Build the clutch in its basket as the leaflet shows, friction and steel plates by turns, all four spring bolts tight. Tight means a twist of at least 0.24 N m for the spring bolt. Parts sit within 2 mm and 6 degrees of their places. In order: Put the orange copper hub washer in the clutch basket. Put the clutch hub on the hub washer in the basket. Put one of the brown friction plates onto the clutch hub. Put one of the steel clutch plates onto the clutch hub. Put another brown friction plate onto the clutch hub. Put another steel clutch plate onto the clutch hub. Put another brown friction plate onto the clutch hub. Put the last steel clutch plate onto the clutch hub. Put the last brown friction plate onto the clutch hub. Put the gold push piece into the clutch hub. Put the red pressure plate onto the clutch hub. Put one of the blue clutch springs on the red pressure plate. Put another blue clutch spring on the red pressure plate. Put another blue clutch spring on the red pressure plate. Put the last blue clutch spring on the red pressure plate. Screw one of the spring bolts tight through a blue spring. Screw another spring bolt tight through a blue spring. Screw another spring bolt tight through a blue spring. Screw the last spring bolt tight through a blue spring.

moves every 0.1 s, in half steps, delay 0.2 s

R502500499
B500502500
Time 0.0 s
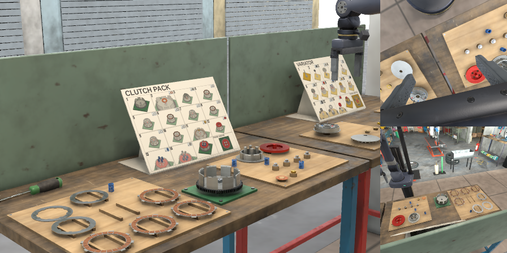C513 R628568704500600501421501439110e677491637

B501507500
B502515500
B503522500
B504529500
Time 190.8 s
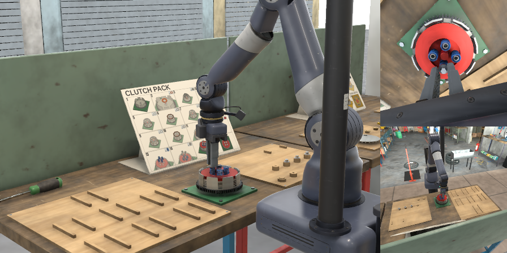C513 R513619630500600500545500411016e556497595

R503498501500394500500
R500498500500394500500
R500500500500400500500
R502500499500438500500
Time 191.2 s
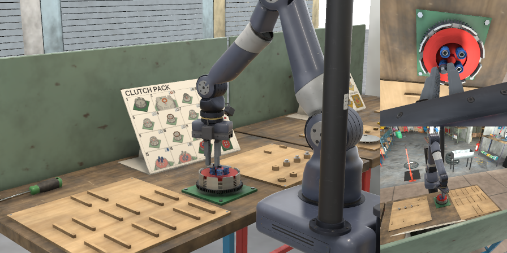C513 R513619630500600500596500471016e556497595

R502500499501478502500
R502498499
R503498501500500500484
hold
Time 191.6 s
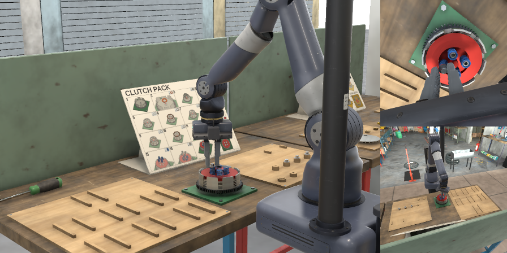C513 R513619630500600501600500509016e556497595

hold
hold
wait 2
R502500499500544500500
R502500499500590500500
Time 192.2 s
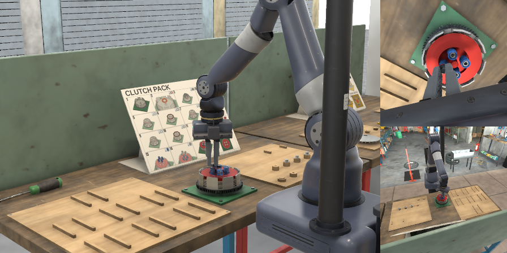C513 R513619630500600501600500509009e556497595

R502500499500606500500
R502500499500606500500
R502500499500606500500
R502500499500606500500
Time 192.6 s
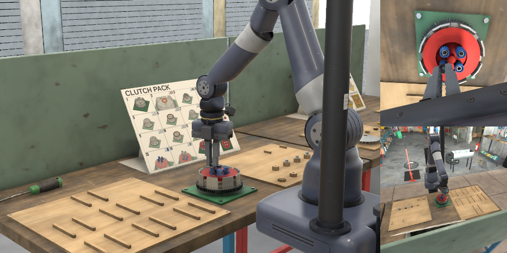C513 R513619630500600501586500449009e556497595

R502500499500606500500
R502500499500606500500
R502500499500608500500
R502500499500608500500
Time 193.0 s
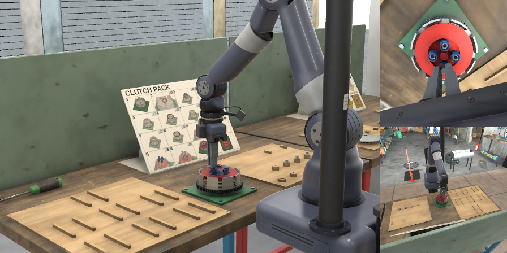C513 R513619630500600501523501403009e556497595

R502500499500606500500
R502500499500606500500
R502500499500606500500
R502500499501606502500
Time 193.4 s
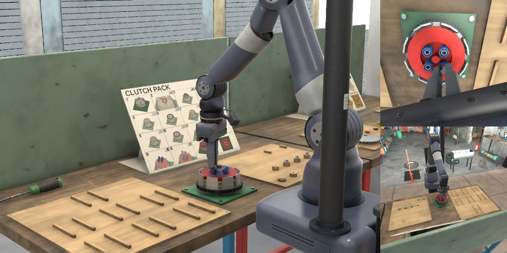C513 R513619630500600501446501416009e556497595

R502500499501608502500
R502500499500606500500
R502500499498606501500
R502500499500606500500
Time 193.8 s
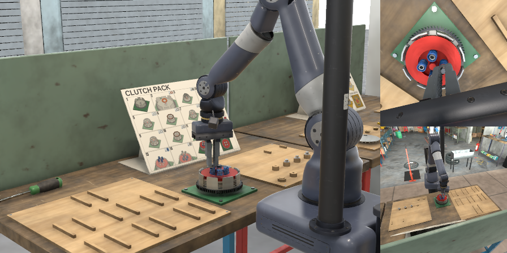C513 R513619630500600501400500490009e556497595

R502500499500606500500
R502500499500606500500
R502500499500608500500
R502500499500608500500
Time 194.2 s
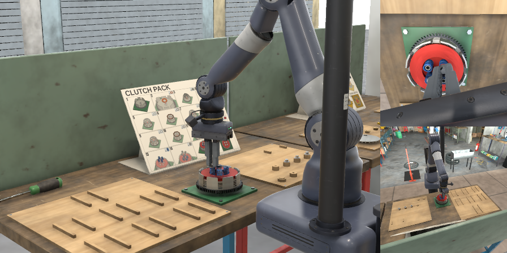C513 R513619630500600501417500556009e556497595

R502500499500608500500
R502500499500606500500
R502500499500606500500
R502500499500600500500
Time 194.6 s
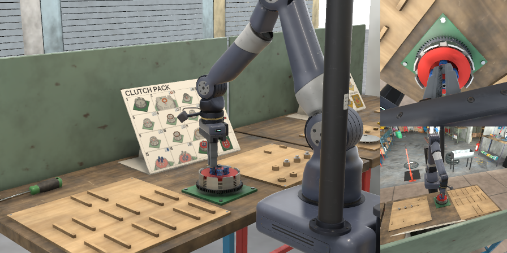C513 R513619630500600500483500599009e556497595

R502500499500564500500
R502500499500528500510
R502500499500508500507
hold
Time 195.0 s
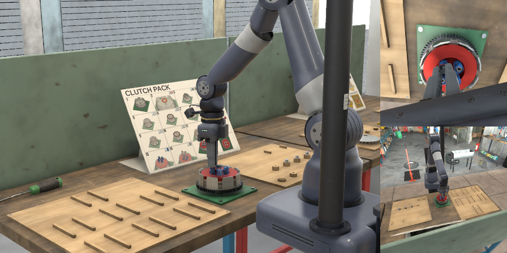C513 R513619630500600500541500591010e556497595

hold
R501498502500492500500
R501498502500456500500
R502500499500416500500
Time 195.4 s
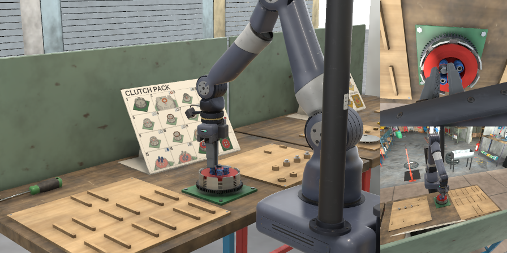C513 R513619630500600500542500591016e556497595

R502500499500396500500
R502498499500392500500
R502498499501394502500
R502500499500392500500
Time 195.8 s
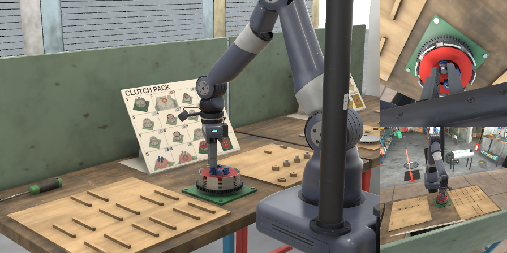C513 R513619630500600501481499598016e556497595

R503500501500392500500
R501498502500394500500
R502498499500394500500
R502498499500392500500
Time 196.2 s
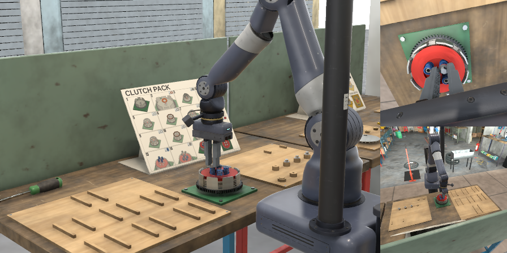C513 R513619630500600501416499555016e556497595

R502500499500394500500
R501500502500394500500
R500500500500394500500
R502498499500392500500
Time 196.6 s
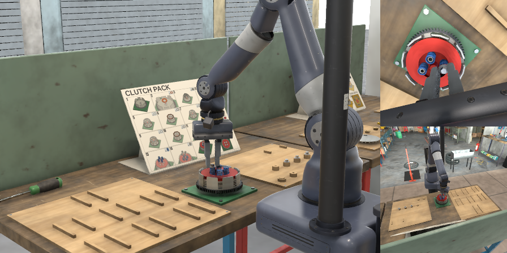C513 R513619630500600501403500477016e556497595

R502498499500392500500
R503500501500394500500
R503500501500394500500
R502498499500392500500
